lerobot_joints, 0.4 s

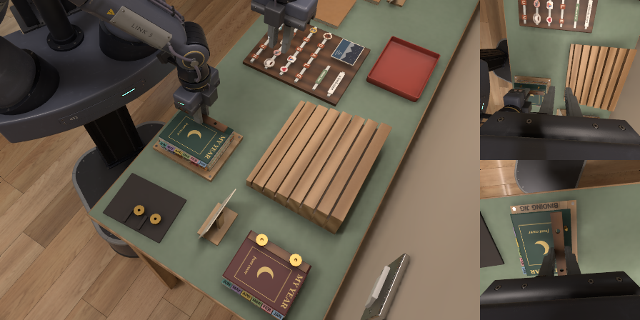R joints -54 66 1 91 -19 41 47, 311 182 892, 0 0 -100, -41 91 0, 17. L joints 11 7 -2 105 -21 65 -70, 382 346 1090, 0 0 -100, 91 41 0, 18. Torso joints 582. Base. Camera 827 -42 1654, -41 26 -87, 56 83 -1
{"right_j1.pos": -54.4, "right_j2.pos": 65.6, "right_j3.pos": 0.6, "right_j4.pos": 91.0, "right_j5.pos": -18.6, "right_j6.pos": 41.2, "right_j7.pos": 46.6, "right_grip.pos": 15, "left_j1.pos": 10.7, "left_j2.pos": 6.7, "left_j3.pos": -2.1, "left_j4.pos": 105.3, "left_j5.pos": -21.4, "left_j6.pos": 65.0, "left_j7.pos": -70.1, "left_grip.pos": 16, "t1.pos": 582.0, "forward.pos": 0.0, "left.pos": 0.0, "turn_left.pos": 0.0}

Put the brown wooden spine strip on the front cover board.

{"right_j1.pos": -55.0, "right_j2.pos": 66.6, "right_j3.pos": 0.7, "right_j4.pos": 89.7, "right_j5.pos": -18.4, "right_j6.pos": 41.6, "right_j7.pos": 47.0, "right_grip.pos": 0, "left_j1.pos": 10.8, "left_j2.pos": 6.7, "left_j3.pos": -2.1, "left_j4.pos": 105.3, "left_j5.pos": -21.4, "left_j6.pos": 65.0, "left_j7.pos": -70.1, "left_grip.pos": 16, "t1.pos": 582.0, "forward.pos": 0.0, "left.pos": 0.0, "turn_left.pos": 0.0}
